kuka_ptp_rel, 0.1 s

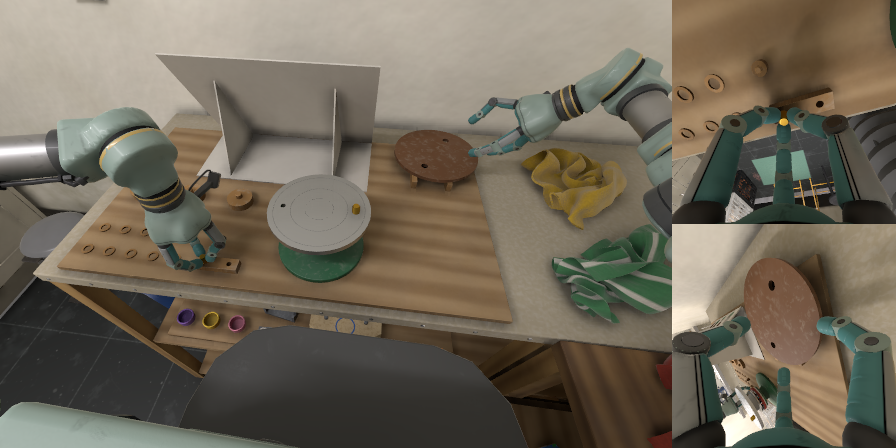R joints 84 29 -73 33 -92 90 -64, 718 -236 961, 26 63 -73, -73 -37 -58, 84, tips 0 -50 146, 43 25 146, -43 25 146. L joints 97 65 -101 131 -122 102 -43, 364 297 904, 0 0 -100, 22 -98 0, 9, tips 0 13 147, 11 -7 146, -11 -6 147. Torso joints 327. Base. Head 8 50. Camera 103 11 1357, 63 9 -77, 14 -99 0

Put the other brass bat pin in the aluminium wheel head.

R: GRIP(84.4)
L: PTP_REL {A1 1.51, A2 0.02, A3 0.60, A4 -0.07, A5 1.09, A6 1.49, A7 -0.85}
L: GRIP(0.0)
